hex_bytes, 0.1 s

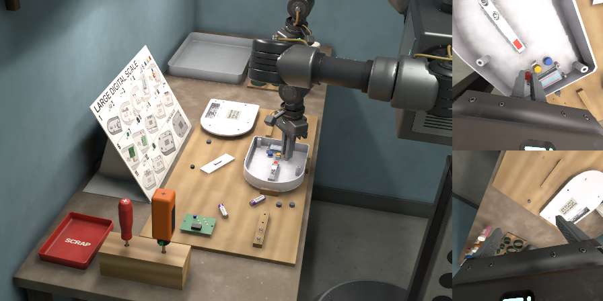R 232 737 1702, -9 99 11, -79 0 -61, 110. L 222 888 1416, 0 100 0, -45 0 90, 12. Base. Camera 936, 3 53 85, 100 -5 0

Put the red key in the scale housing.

8008008008008008000007FD7FC8197FC80C7F3FFF800800800
